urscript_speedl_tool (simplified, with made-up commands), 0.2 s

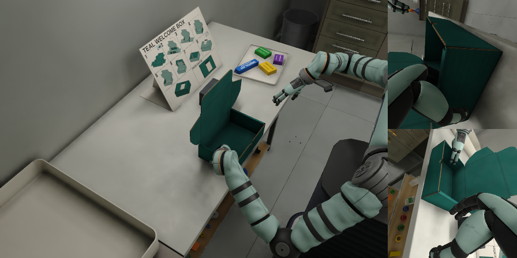R 352 882 965, -11 96 25, -93 0 -38, 62, tips 13 2 104, 18 76 105, 3 76 105. L 73 973 755, -47 82 33, -52 4 -85, 30, tips 12 -19 104, 17 -61 105, 3 -60 105. Base. Camera 1860, 0 73 68, 100 0 0

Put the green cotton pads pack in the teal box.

right: speedl(in_tool([0.000, 0.000, 0.000, 0.00, 0.00, 0.00]), a=5)
right: rq_move(58)
right: set_thumb([0.000, 0.000, 0.000])
right: set_index([0.000, 0.000, 0.000])
right: set_middle([0.000, 0.000, 0.000])
left: speedl(in_tool([-0.075, -0.006, -0.117, 0.00, 0.00, 0.00]), a=5)
left: rq_move(157)
left: set_thumb([0.004, 0.005, 0.005])
left: set_index([0.000, 0.000, 0.000])
left: set_middle([0.000, 0.000, 0.000])
set_base([0.000, 0.000, 0.00])
